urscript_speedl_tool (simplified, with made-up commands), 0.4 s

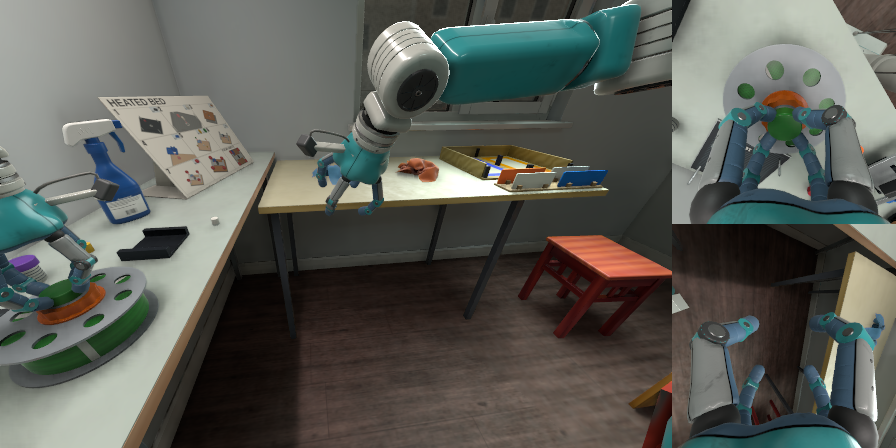R 13 163 384, -28 85 44, 52 -25 82, 74, tips 0 -44 123, 44 0 123, 0 44 122, -44 0 123. L -357 217 212, 2 100 -1, 99 -2 11, 29, tips 0 21 122, 20 0 123, 0 -21 122, -22 0 122. Base. Head -32 30. Camera 1237, 0 50 87, 100 0 0

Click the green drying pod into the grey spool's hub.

right: speedl(in_tool([-0.001, 0.000, -0.001, 0.00, 0.00, 0.00]), a=5)
right: rq_move(104)
right: set_thumb([0.000, 0.000, 0.000])
right: set_index([0.000, 0.000, 0.000])
right: set_middle([0.000, 0.000, 0.000])
right: set_ring([0.000, 0.000, 0.000])
left: speedl(in_tool([-0.001, 0.000, 0.031, 0.00, 0.00, 0.00]), a=5)
left: rq_move(225)
left: set_thumb([0.000, 0.000, 0.000])
left: set_index([0.000, 0.000, 0.000])
left: set_middle([0.000, 0.000, 0.000])
left: set_ring([0.000, 0.000, 0.000])
set_base([0.000, 0.000, 0.000])
set_head([0.00, 0.00])
